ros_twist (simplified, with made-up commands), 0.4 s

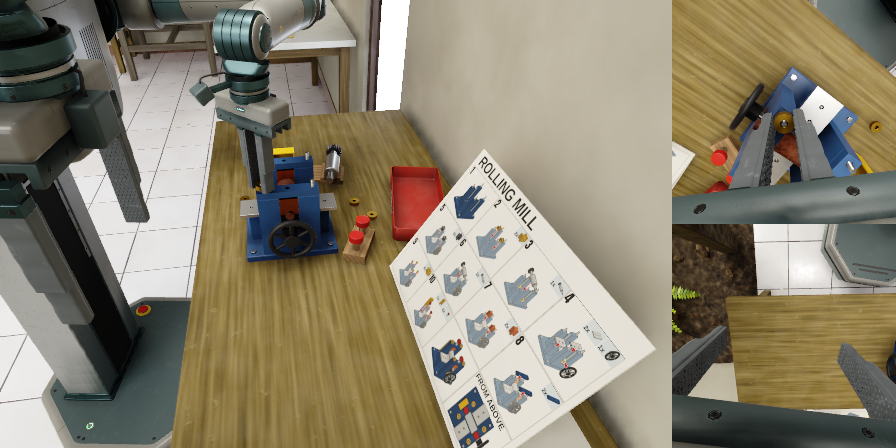R 368 -477 1139, 0 0 -100, 0 100 0, 128. L 442 -105 981, 0 0 -100, -81 58 0, 22. Base. Camera 593 -789 1424, -1 79 -62, 100 2 0

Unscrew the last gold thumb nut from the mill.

right_twist: {linear: {x: 0.000, y: 0.000, z: 0.000}, angular: {x: 0.00, y: 0.00, z: 0.00}}
right_gripper: {position: 0.128}
left_twist: {linear: {x: 0.000, y: 0.000, z: 0.000}, angular: {x: 0.00, y: 0.00, z: -0.75}}
left_gripper: {position: 0.032}
cmd_vel: {linear: {x: 0.000, y: 0.000}, angular: {z: 0.000}}
